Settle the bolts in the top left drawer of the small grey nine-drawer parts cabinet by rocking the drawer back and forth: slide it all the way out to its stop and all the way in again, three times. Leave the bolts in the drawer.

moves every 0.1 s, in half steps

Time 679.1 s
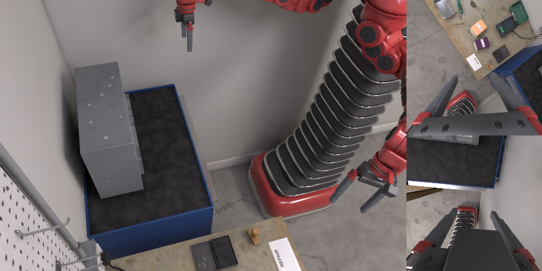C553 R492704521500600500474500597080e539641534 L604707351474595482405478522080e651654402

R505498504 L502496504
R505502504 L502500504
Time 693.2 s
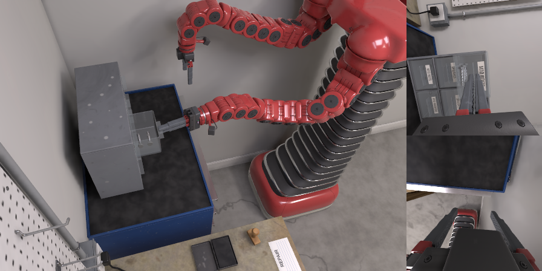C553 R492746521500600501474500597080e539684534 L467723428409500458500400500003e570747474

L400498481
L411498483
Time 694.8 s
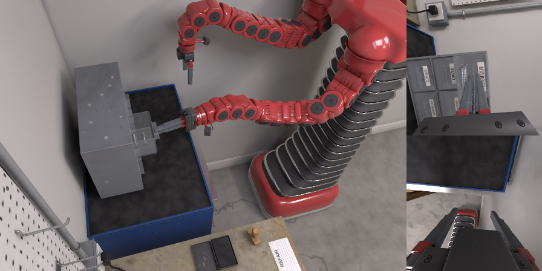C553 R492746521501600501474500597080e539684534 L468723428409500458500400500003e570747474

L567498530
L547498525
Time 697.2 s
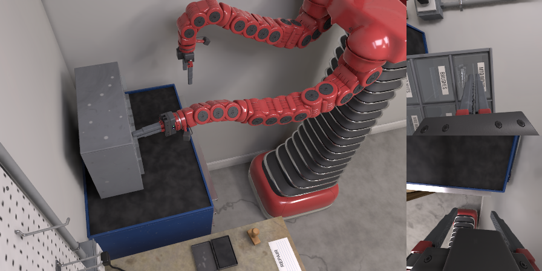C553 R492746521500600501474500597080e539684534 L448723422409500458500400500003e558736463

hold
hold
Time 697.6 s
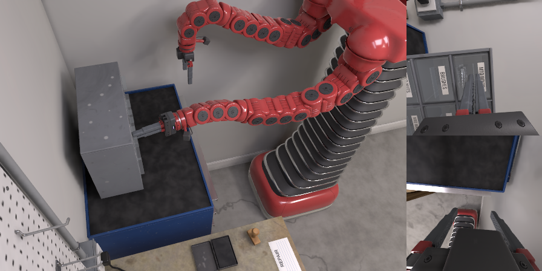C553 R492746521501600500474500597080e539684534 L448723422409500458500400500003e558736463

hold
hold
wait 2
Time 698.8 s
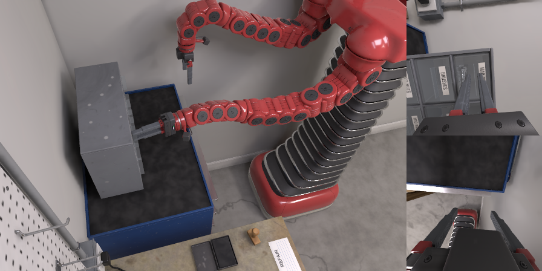C553 R492746521501600500474500597080e539684534 L448724422409500458500400500016e558736463

L510494506500500500514
L521496516500502500500
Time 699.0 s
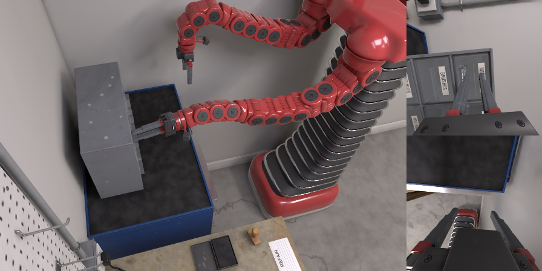C553 R492746521500600500474500597080e539684534 L448723422409500458500400500029e558736463

L539498526
L563498531
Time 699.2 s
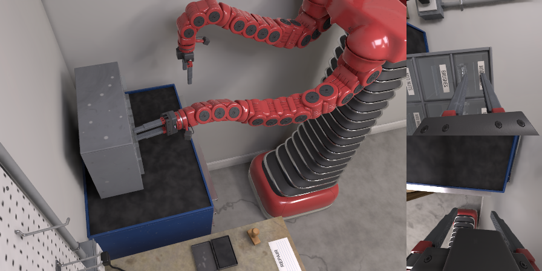C553 R492746521501600500474500597080e539684534 L449723423409500458500400500030e559738464

L580498530
L587496525
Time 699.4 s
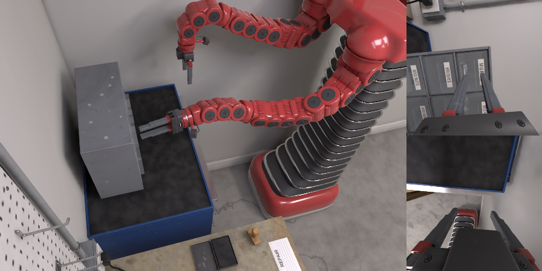C553 R492746521501600500474500597080e539684534 L454724426409501459499400500030e563742467

L576498519
L559496512
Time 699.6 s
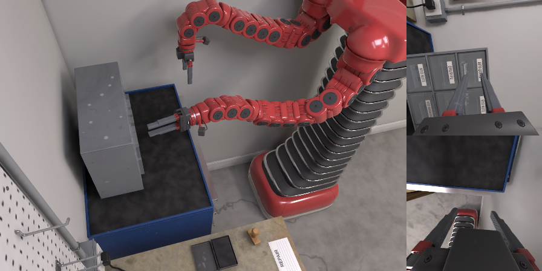C553 R492746521501600500474500597080e539684534 L461723428409500459500400500030e568745471

L539494507
hold
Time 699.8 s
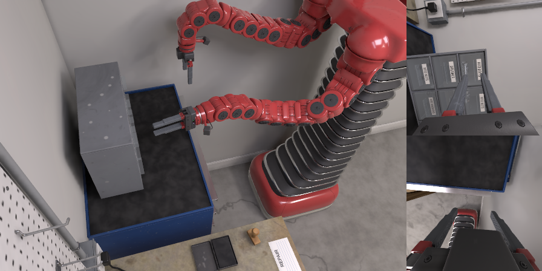C553 R492746521501600500474500597080e539684534 L466723429409500459500400500030e570747473

hold
L506496500
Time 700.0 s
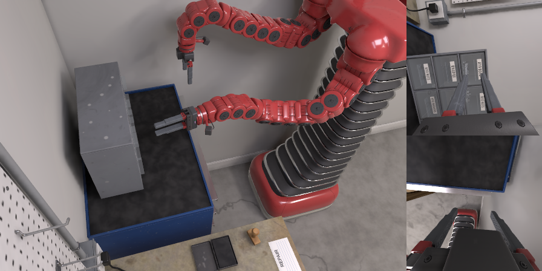C553 R492746521501600500474500597080e539684534 L467723429409500459500400500030e570747474

hold
hold
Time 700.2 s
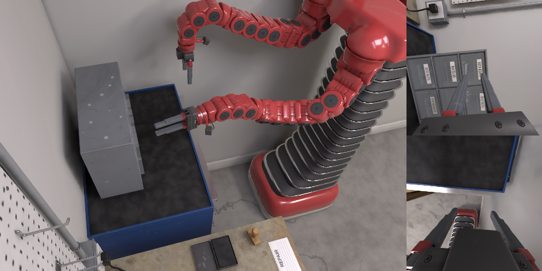C553 R492746521501600500474500597080e539684534 L467723429409500459500400500030e570747474

hold
hold
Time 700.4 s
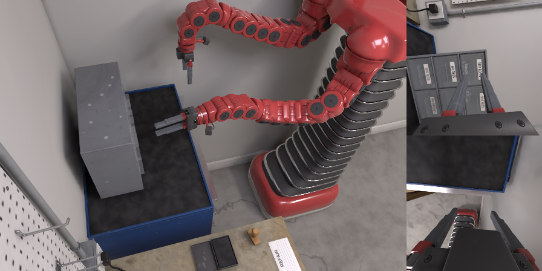C553 R492746521501600500474500597080e539684534 L467723429409500459500400500030e570747474

hold
hold
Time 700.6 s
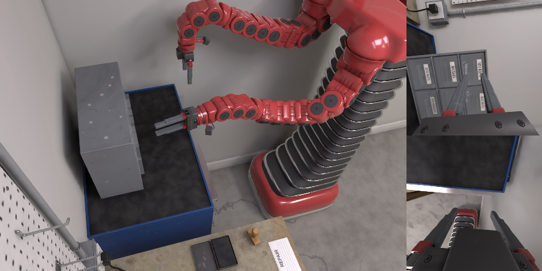C553 R492746521501600500474500597080e539684534 L467723429409500459500400500030e570747474

hold
hold
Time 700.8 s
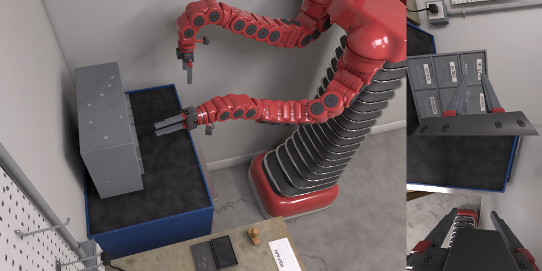C553 R492746521501600500474500597080e539684534 L467723429409500459500400500030e570747474

done
